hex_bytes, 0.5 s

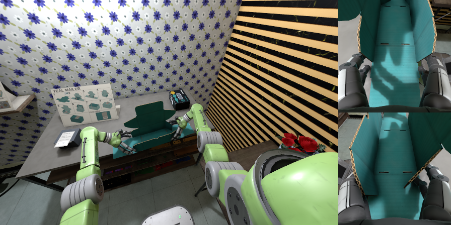R 9 698 507, -72 64 -26, -36 -3 93, 124, tips 18 -67 148, 18 73 147, -18 54 149, -18 -62 150. L -259 692 413, 67 71 23, 33 0 -94, 123, tips 18 71 147, 18 -67 147, -18 -68 147, -18 67 147. Base. Camera 1528, 0 70 72, 100 0 0

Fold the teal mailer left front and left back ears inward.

80080080080080080023180080080080080080080080080080080080086D81B8B88127FF7EE0008008857E58007B180080083080380072F800800800800
